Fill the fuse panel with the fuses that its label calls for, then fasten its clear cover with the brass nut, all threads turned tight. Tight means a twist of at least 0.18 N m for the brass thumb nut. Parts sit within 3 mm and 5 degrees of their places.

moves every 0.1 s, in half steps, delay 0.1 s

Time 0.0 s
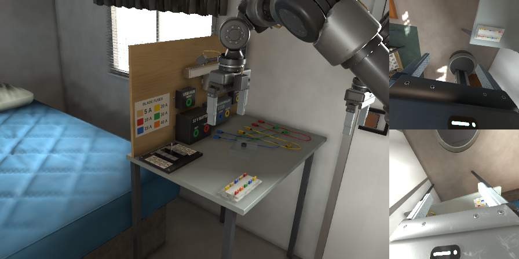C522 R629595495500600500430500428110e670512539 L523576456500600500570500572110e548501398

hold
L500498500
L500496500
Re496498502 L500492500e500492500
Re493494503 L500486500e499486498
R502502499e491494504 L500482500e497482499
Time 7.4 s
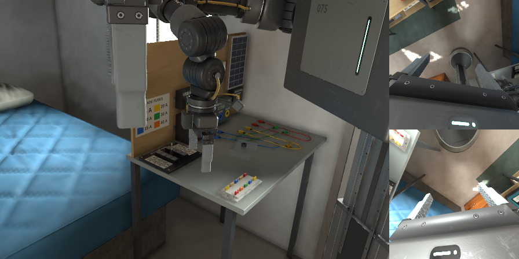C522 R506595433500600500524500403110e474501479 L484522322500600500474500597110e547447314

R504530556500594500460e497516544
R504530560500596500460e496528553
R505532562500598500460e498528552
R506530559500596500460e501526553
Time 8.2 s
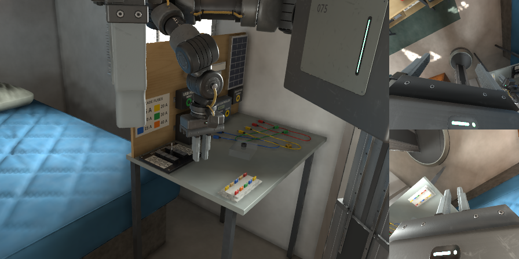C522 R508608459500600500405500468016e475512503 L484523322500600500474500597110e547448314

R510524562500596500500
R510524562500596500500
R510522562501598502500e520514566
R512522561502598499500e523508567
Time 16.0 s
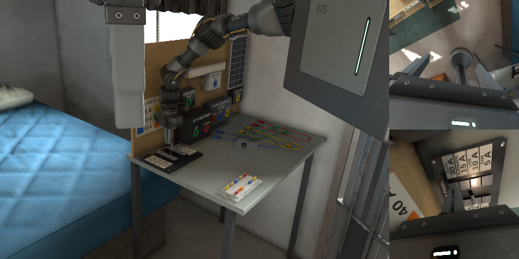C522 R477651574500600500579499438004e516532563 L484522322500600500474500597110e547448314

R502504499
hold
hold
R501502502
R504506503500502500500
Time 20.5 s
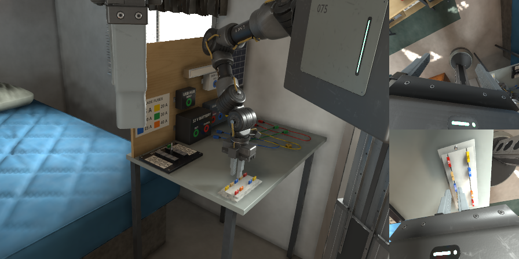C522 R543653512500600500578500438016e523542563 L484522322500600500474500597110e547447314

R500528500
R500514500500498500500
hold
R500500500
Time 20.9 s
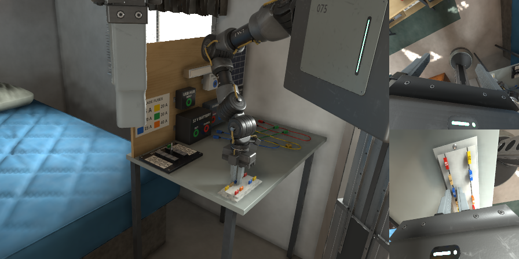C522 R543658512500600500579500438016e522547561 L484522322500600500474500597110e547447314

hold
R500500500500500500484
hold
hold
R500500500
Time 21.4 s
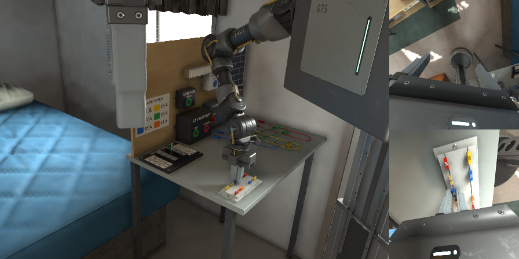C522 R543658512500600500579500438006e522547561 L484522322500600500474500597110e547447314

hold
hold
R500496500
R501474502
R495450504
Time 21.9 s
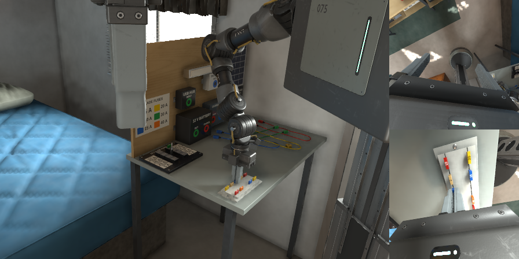C522 R543657512500600500579500439004e522547561 L484522322500600500474500597110e547447314

R476440525
R454446547
R435466567
R427488575
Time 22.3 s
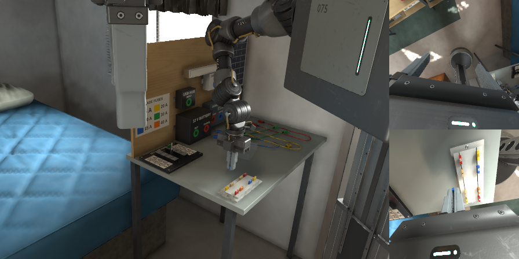C522 R537646518500600500579500439004e525535567 L484522322500600500474500597110e547447314

R421498580500502500500
R421500580
R421498580
R423498579
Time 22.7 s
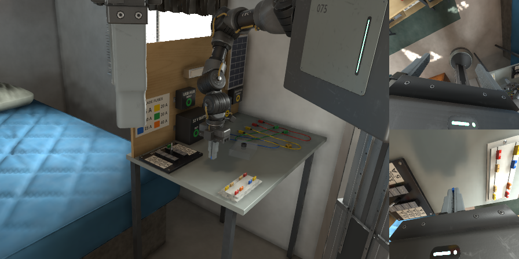C522 R520645535500600500578499438004e530525572 L484522322500600500474500597110e547447314

R423498579
R422498577
R422498577
R420500578e474502488
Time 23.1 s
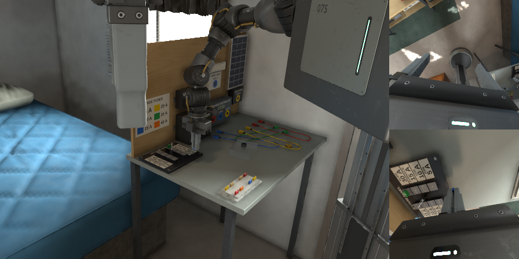C522 R503645552500600499578499438004e531523573 L484522322500600500474500597110e547447314

R418502575
R418508570
R438522552
R462532532
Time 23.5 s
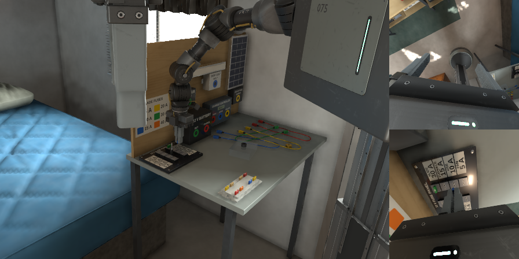C522 R485647568500600499578499438004e522527568 L484522322500600500474500597110e547447314

R483534515
R496528506
R503514501
hold
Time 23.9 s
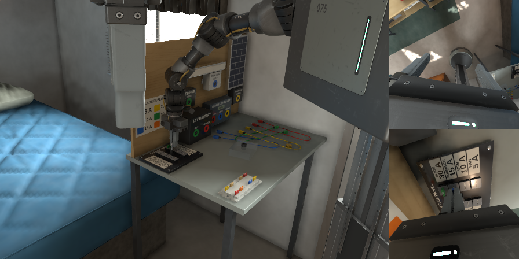C522 R483652570500600500578500438004e519531565 L484522322500600500474500597110e547447314

hold
hold
R500502500
R500506500
R499510498
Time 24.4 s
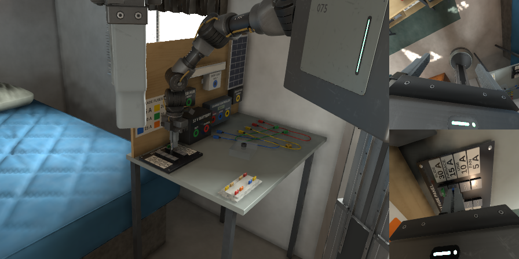C522 R483653570500600500578500438004e519532565 L484522322500600500474500597110e547447314

R501514497
R500518500
R502524499
R500532500
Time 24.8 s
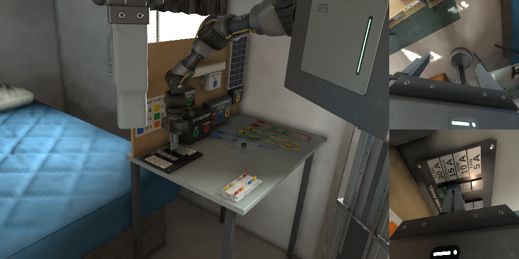C522 R483655570500600500578500438004e518533564 L485522322500600500474500597110e547447314

R500538500
hold
R500528500
R500514500
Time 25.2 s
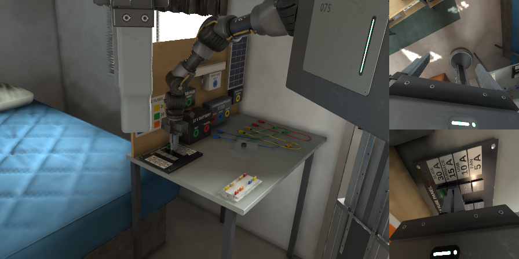C522 R483656570499600501578501438004e517535563 L485523321500600500474500597110e547447314

R500498500
R502496499
R502494499
hold
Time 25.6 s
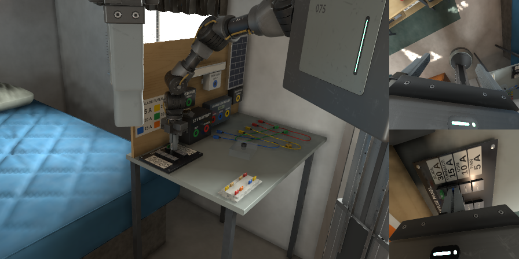C522 R483656570501600499578499438004e518533564 L484522323500600500474500597110e547448314

hold
R500494500500500500512
hold
hold
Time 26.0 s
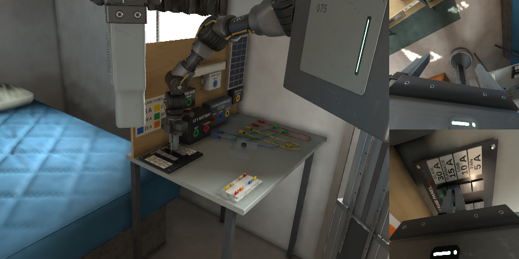C522 R483655570500600500578500438014e518534564 L484522322500600500474500597110e547447314

hold
R502496499
R506474495
R516452488
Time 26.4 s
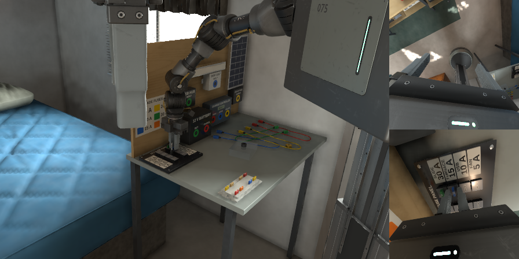C522 R483654570500600500578500438016e518533564 L484522322500600500474500597110e547447314

R543454466
R572470446
R587486436
R590496439
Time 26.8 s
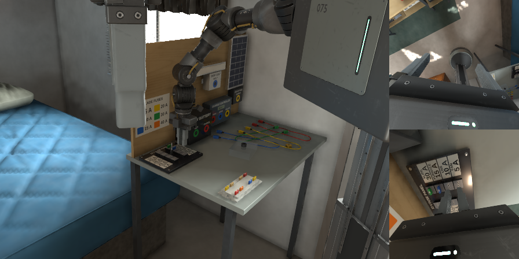C522 R494646562500600500578500438016e526525570 L484522322500600500474500597110e547447314

R595502439
R593504440
R593502440
R593502440
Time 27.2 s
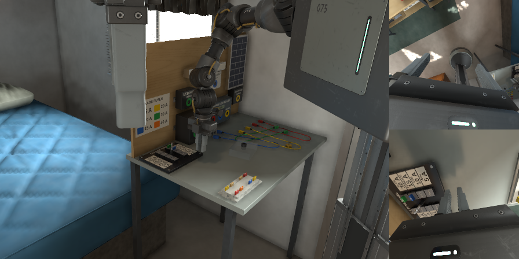C522 R513646549500600500578500438016e533522574 L484522322500600500474500597110e547447314

R593502440
R593502440e496512497
R593502440
R589504442
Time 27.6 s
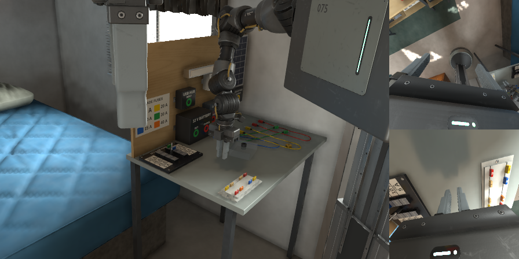C522 R536646534500600500578500438016e534525574 L484522322500600500474500597110e547447314

R590512443
R582522449e498560483
R556538464
R527548483
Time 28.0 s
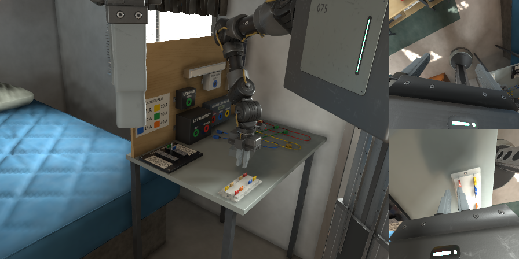C522 R551650525500600500578500438016e533533572 L484522322500600500474500597110e547447314

R506544495
R500530500
R500516500
hold
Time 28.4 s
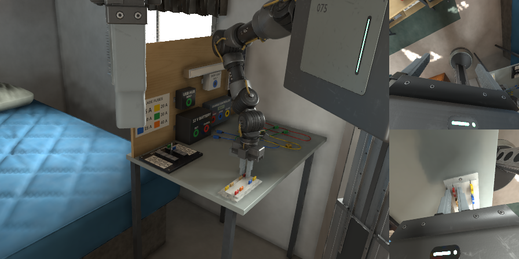C522 R553658524500600500578500438016e532542568 L484522322500600500474500597110e547447314

R500500500
hold
R498500501500500500484
hold
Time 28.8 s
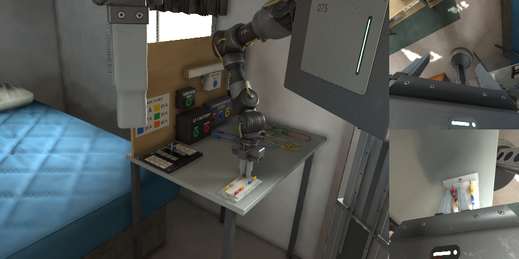C522 R553658524500600500578500438016e531543568 L484522322500600500474500597110e547447314

hold
hold
hold
hold
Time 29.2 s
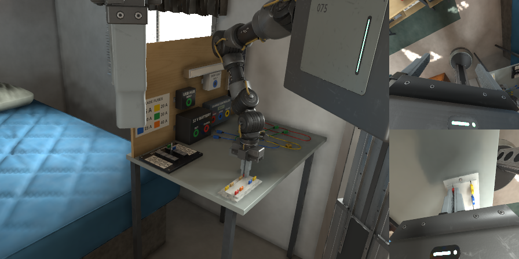C522 R553658524500600500578500438004e531543568 L484522322500600500474500597110e547447314

R500494500
R500474500
R496454502
R476442514
R452444530
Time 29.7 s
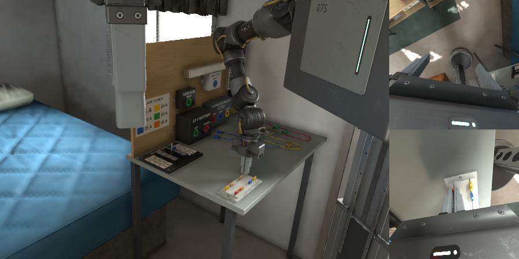C522 R553653524500600500578500438004e533538570 L484522322500600500474500597110e547447314

R432464544
R417486553
R410496557
R410498557
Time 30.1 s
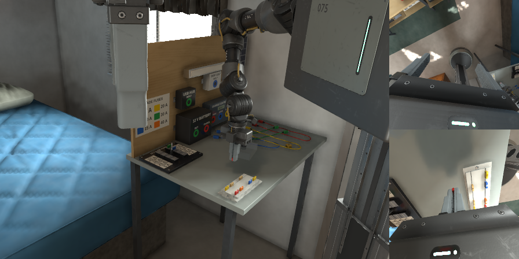C522 R539645532500600500578500438004e535525574 L485522322500600500474500597110e547447314

R411498556
R410498557
R410498557
R413498555
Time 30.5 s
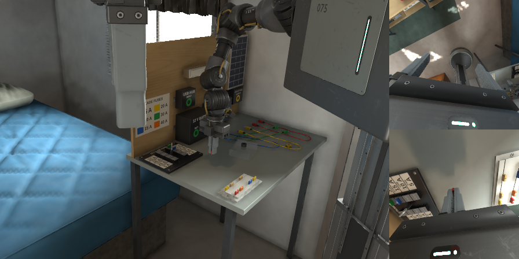C522 R520645544500600499578500438004e535522575 L484522322500600500474500597110e547447314

R411498556
R412498558
R415504559
R420510556e461518479
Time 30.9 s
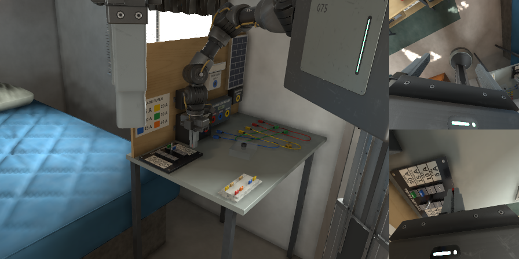C522 R501644556500600499578499438004e531523573 L484522322500600500474500597110e547447314

R444524540
R467534525
R489534510
R497526504
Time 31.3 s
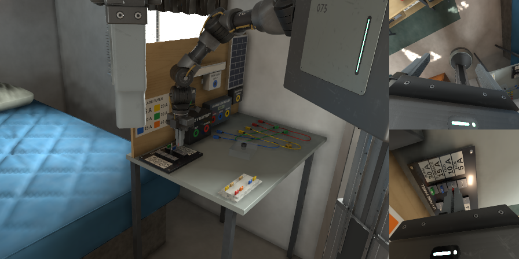C522 R489649565501600499578499438004e524528569 L484522322500600500474500597110e547447314

hold
R502504499
hold
hold
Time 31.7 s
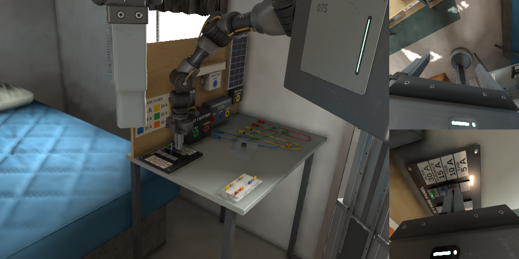C522 R488653565500600500578500438004e522530567 L484522322500600500474500597110e547447314

R500504500
R502506499
R502512499
R502514499
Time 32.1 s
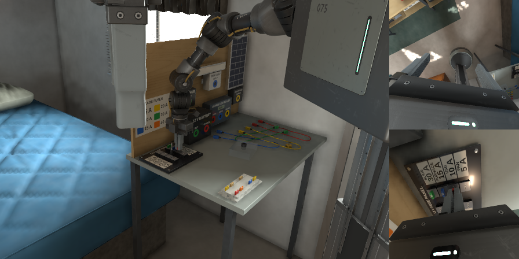C522 R488653565500600500578500438004e522531567 L484522322500600500474500597110e547447314

R500518500
R500526500
R500532500
R500538500
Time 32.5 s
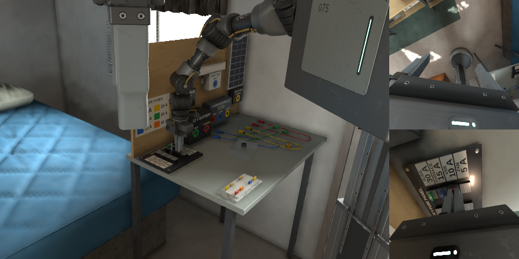C522 R488655565500600500578500438004e521532566 L485522322500600500474500597110e547447314

R500536500
R502530499
R502516499
R502500499
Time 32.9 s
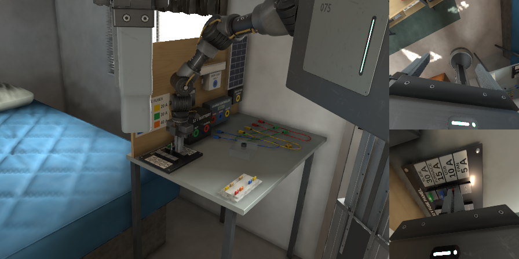C522 R488656565499600501578501438004e521533566 L485523321500600500474500597110e547448314

R502496499
hold
hold
hold
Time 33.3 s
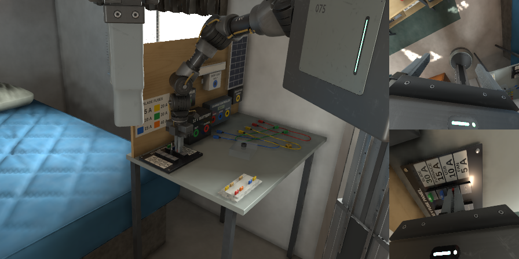C522 R488656565500600500578500438004e521533566 L484522323500600500474500597110e547447314

R500496500500500500512
hold
hold
hold
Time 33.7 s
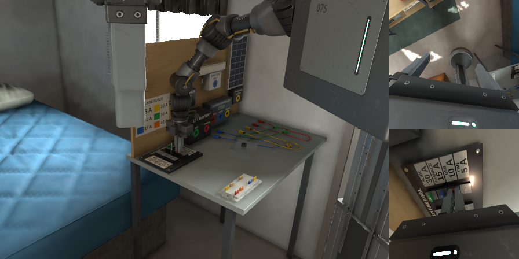C522 R488656565500600500578500438012e521532566 L484522322500600500474500597110e547447314

R501494497
R503474496
R510454493
R535454472
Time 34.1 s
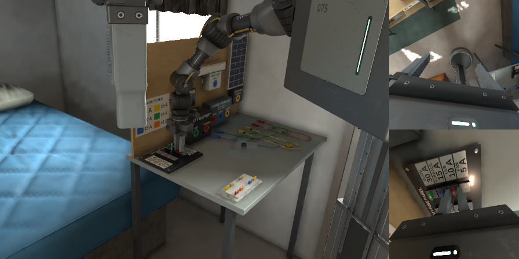C522 R489653565500600500578500438016e522531567 L484522322500600500474500597110e547447314

R563468450
R577482439
R580494435
R582500434
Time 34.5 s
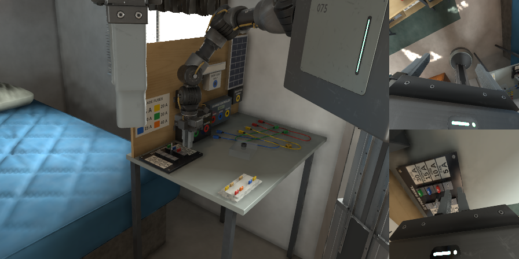C522 R500646556500600500578500438016e530524572 L484522322500600500474500597110e547447314

R582502434
R582502434
R582502434
R583502433e493514495
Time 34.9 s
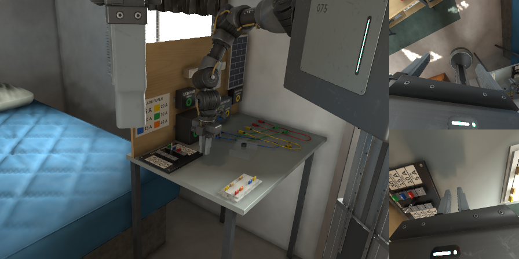C522 R517646543500600500578500438016e533524574 L484522322500600500474500597110e547447314

R580502435
R579502433
R582504434
R575516439
